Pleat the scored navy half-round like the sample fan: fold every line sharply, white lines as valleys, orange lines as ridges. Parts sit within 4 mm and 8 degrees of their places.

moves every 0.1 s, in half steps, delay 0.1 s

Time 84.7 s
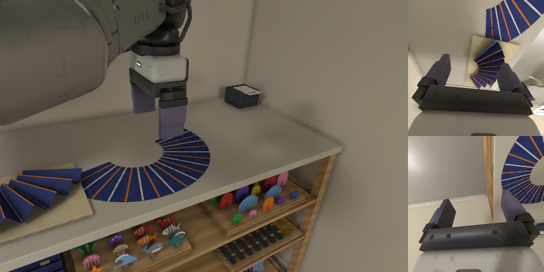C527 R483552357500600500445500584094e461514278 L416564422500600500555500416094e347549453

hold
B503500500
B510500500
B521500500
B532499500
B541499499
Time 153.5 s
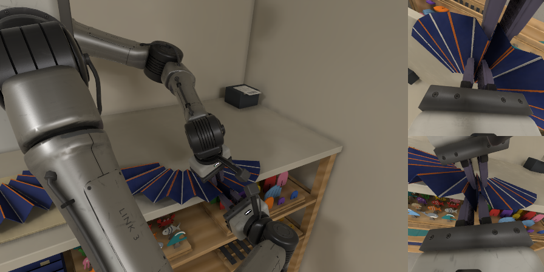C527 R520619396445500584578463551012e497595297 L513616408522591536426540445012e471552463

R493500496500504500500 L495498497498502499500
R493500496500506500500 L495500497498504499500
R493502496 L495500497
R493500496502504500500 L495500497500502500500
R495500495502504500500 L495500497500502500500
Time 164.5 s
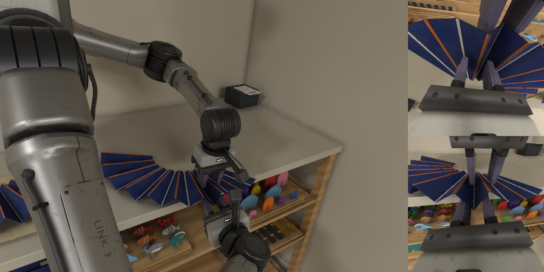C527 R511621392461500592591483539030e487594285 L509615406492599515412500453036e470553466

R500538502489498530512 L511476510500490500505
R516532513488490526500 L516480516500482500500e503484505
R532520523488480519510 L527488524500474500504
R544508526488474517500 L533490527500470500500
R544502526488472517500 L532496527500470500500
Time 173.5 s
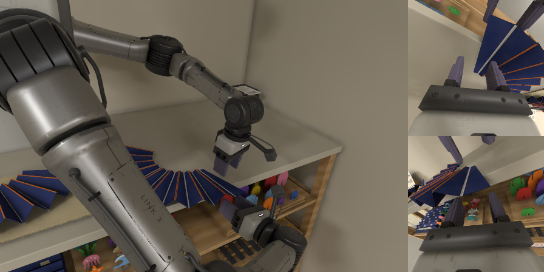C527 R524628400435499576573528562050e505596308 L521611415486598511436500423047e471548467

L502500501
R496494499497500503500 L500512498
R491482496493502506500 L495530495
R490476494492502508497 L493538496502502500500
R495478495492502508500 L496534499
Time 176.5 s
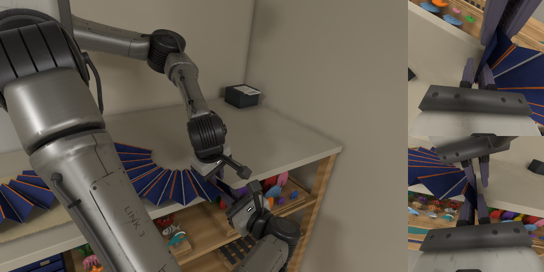C527 R520619399440500580574462555010e499597300 L513616410520591536429539442014e473544463

R493500498500504500500 L496498499500500498500
R494500500500506500500 L496498499500502498500
R494502500
R493502498500504502500 L496500499498500499500
R493500498500506502500 L496498499498502499500
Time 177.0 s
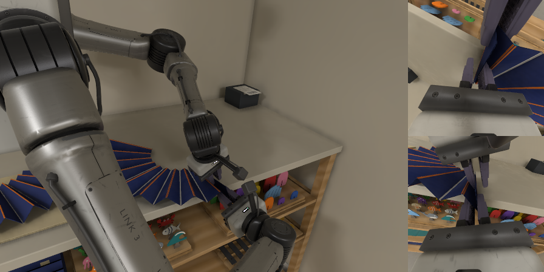C527 R518619398443500582576462553010e497597298 L512616409521591536427539444014e473544463

R494500500 L496498499
R493502498500504502500 L496498499500500498500
R496500499500506502500 L498498499500500498500
R496500499 L498498499500502498500
R494500500500504500500 L496500499
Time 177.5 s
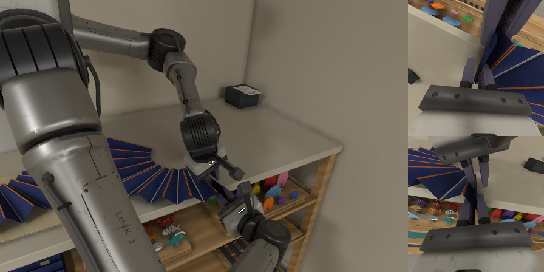C527 R517619398446500584578462550010e495597296 L511616409522591535425539447014e473544464

R494502500500504500500 L496500499498500499500
R494502500500506500500 L496500499498500499500
R496500499 L498498499500500498500
R496500499 L498498499500500498500
hold
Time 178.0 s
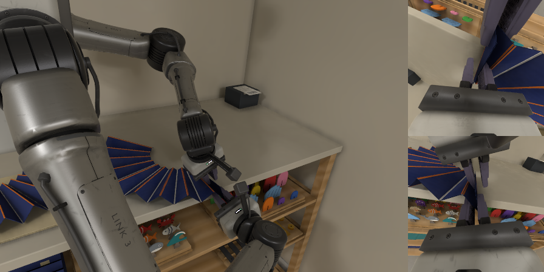C527 R515619397448501585579462548010e494597294 L509616409523591535424539449014e473544464

R500502500500502502500
hold
R500500500
R498500500500502502512
R498500500500504502500 L498498500
R496500501499504502500 L500500500495500505500
R498500500498504507500 L502500501488500517500
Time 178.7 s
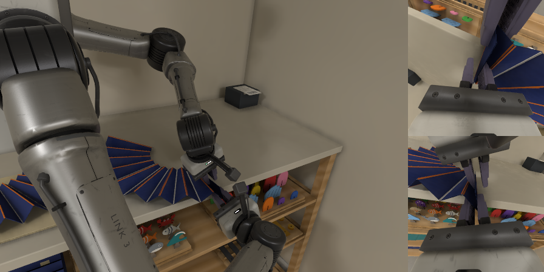C527 R515619397448500586579462548010e493597294 L509616409523591535423539449014e473544465

R500502500496502509500 L505500503482498525505
R500504502496502509500 L507500504480496528500
R500508502496502507500 L507500504481496530508
R502510501496500507500 L505502503481496532500
R502508501493500512505 L505502503485496524516
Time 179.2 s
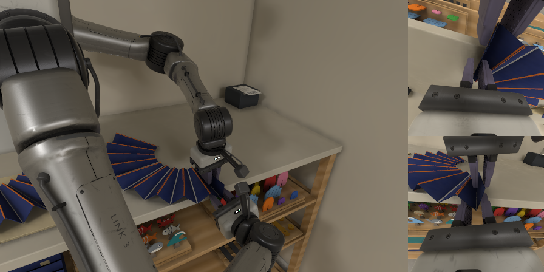C527 R515620397450500586582469548022e493597293 L510616410504597523417516446014e471547468

R502508500489500521500 L510498506492492510500e499500502
R500518498484500527500 L511488510499490502503
R500532500481500532500 L511478510500490500500
R501536498486500526509 L506474509500494500506
R504528493493500512500 L500472506
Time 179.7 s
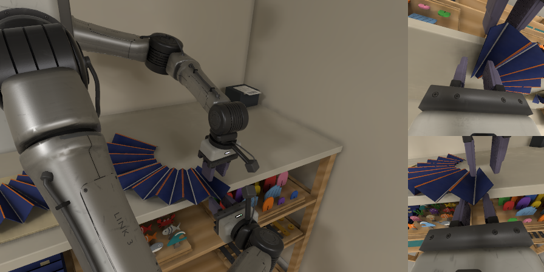C527 R515625397450500586586494550027e494597295 L513613411489598514420500439034e470547469

R513518478497500503508 L496462507500500500506
R527512458 L492444510
R538508445 L491436515
R539504441 L493436514
R534500448 L493448512e496464517
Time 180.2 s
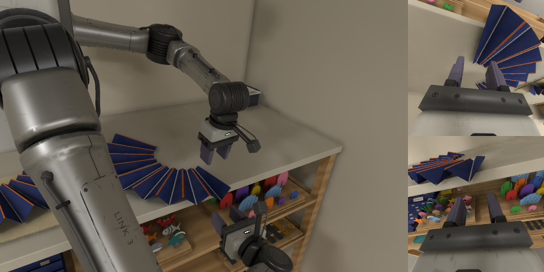C527 R520630389450500586586501550044e494596294 L511601414490599514421500439046e470540474

R524500463 L495464505
R512500483501500498503 L497482505
R503500495
R500500500500500500500
hold
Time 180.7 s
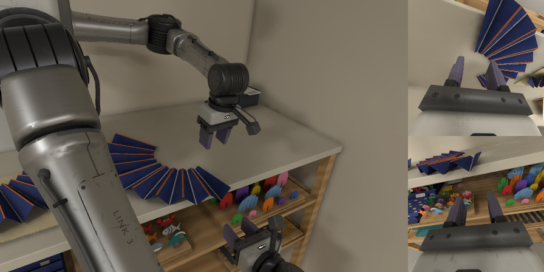C527 R526630381450500586586499550047e495593292 L510592416489598514421500439046e469534476

hold
hold
R500500500
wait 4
R500502498
hold
hold
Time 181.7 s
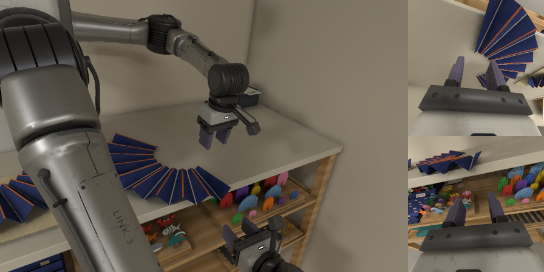C527 R526630381450500586586500550047e495593292 L510592416489598514421500439046e469534476

hold
hold
R498500500
hold
hold
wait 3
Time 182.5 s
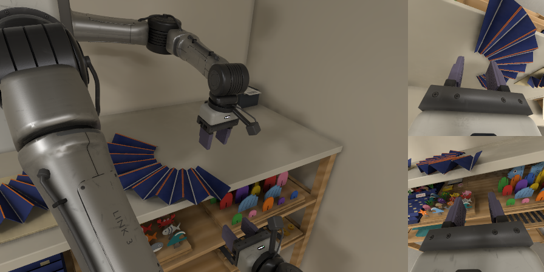C527 R526630381450500586586500550047e495593291 L510592416489598514421500439046e469534476

hold
hold
hold
hold
hold
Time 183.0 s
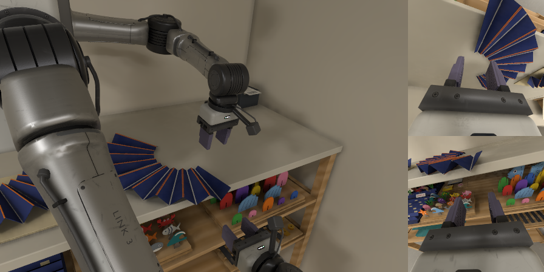C527 R526630381450500586586500550047e495593291 L510592416489598514421500439046e469534476

done
